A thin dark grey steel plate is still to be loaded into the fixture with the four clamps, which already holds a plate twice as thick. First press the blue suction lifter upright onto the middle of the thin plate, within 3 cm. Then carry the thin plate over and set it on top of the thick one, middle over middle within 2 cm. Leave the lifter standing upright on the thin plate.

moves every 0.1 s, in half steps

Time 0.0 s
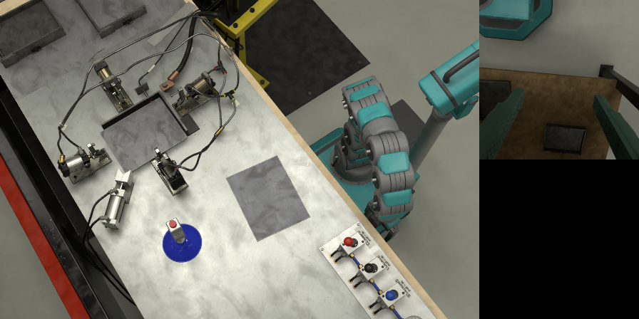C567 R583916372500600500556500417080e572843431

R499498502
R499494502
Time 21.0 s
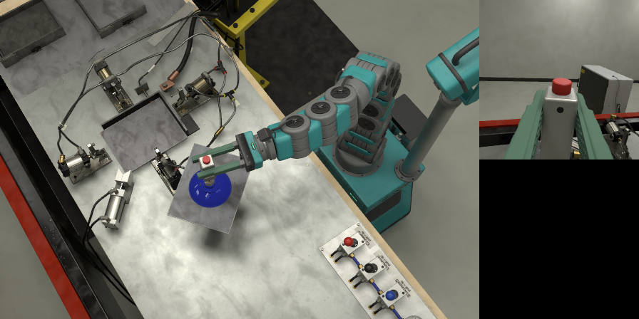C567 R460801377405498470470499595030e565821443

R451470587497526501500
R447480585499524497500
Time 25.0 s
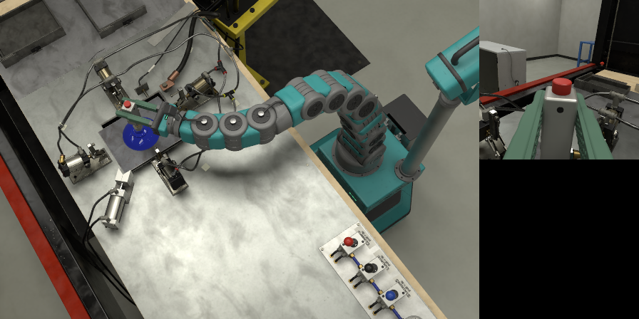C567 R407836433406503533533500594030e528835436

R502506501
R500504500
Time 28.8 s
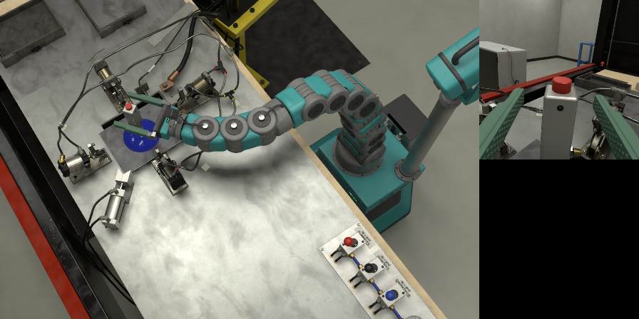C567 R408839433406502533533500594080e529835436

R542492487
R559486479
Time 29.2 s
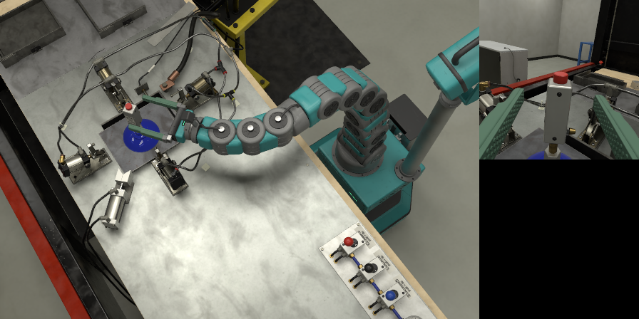C567 R420836428406502533533500594080e539832436

R573462476
R554464483
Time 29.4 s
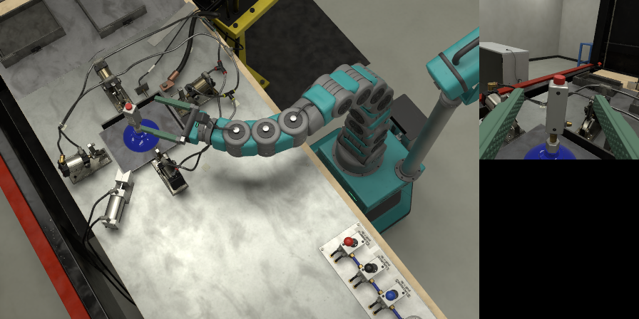C567 R428832426406502533533500594080e546829435

R536470488
R522480493
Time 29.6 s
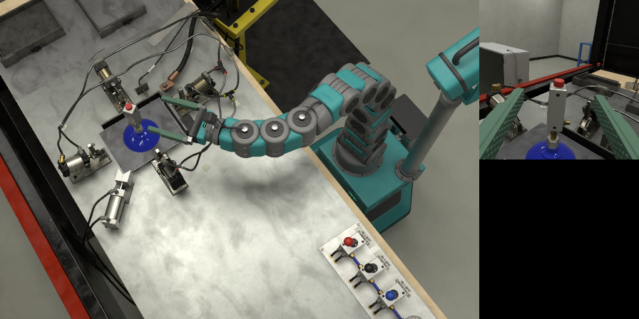C567 R432829424406503533533500594080e549828435

R508490498
hold
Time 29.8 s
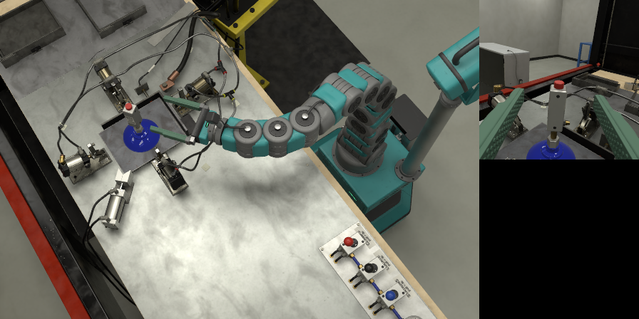C567 R434827423406503533533500594080e550828435

hold
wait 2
R501498506
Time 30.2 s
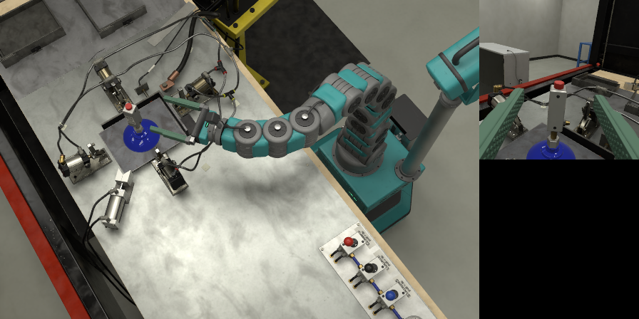C567 R434827423406503533533500594080e550828435

R503498507
hold
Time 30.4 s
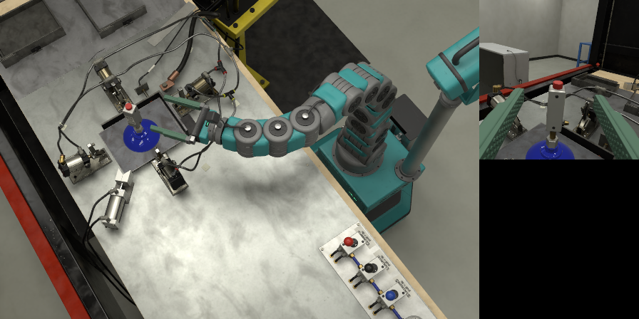C567 R434827424406503533533500594080e550828435

hold
R502498501
Re496500507
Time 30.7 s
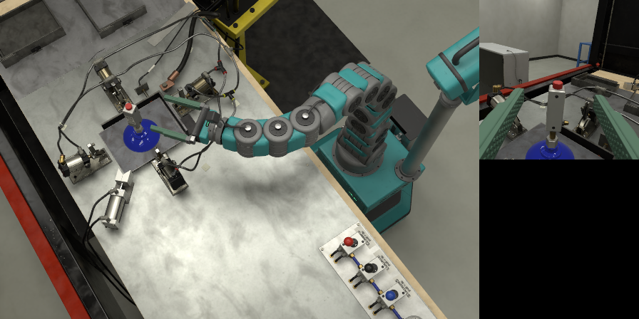C567 R434827424406503533533500594080e550828435

R501498503
hold
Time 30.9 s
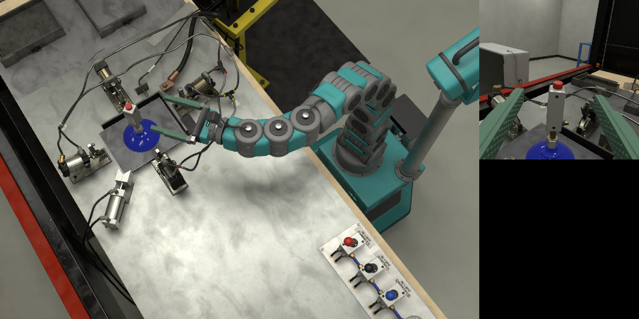C567 R434827424406503533533500594080e550828436

hold
hold
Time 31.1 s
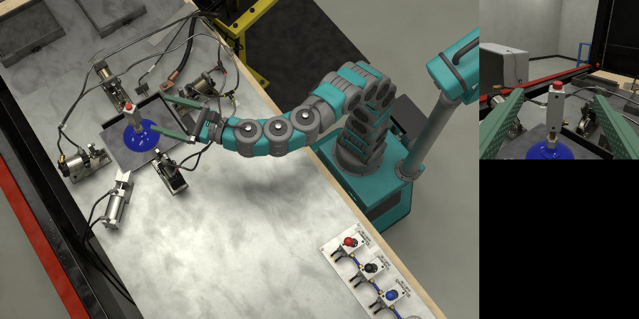C567 R434827424406503533533500594080e550828436

hold
hold
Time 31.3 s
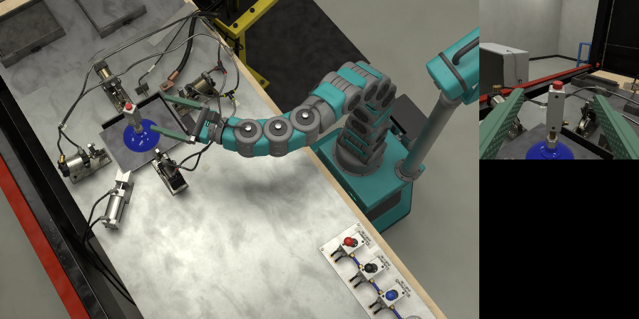C567 R434827424406503533533500594080e550828436

hold
hold
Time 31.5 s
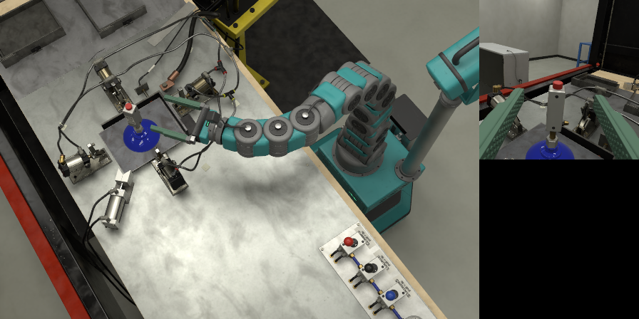C567 R434827424406503533533500594080e550828436

hold
hold
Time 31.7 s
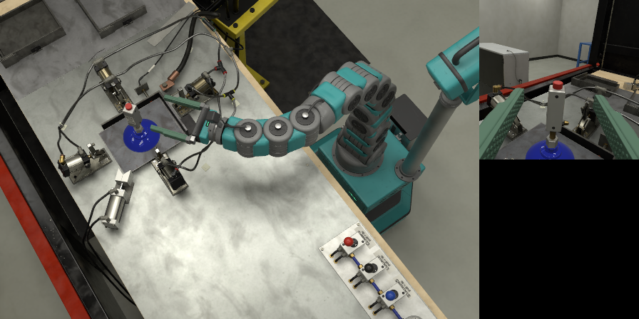C567 R434827424406503533533500594080e550828436

done
